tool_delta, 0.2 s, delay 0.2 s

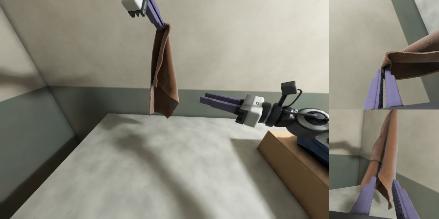R 159 183 382, -76 4 65, 65 0 76, 36. L -19 -59 533, 36 50 79, -21 87 -45, 6. Base. Head 6 32. Camera 1357, 0 52 85, 100 0 0

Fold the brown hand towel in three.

R500500500 L500500500500500500501 B500500500
